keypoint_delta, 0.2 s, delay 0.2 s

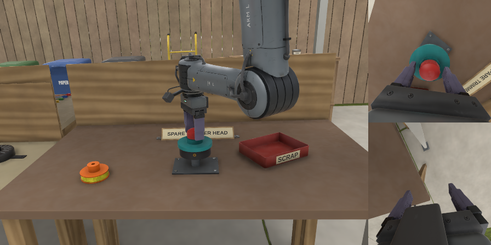R 651 337 724, 0 100 0, 97 0 -25, 94. L 15 343 878, 0 100 0, -37 0 93, 68. Base. Camera 467, -2 33 94, 100 5 0

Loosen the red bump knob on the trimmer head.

L500501500561500502437500500 B500500500
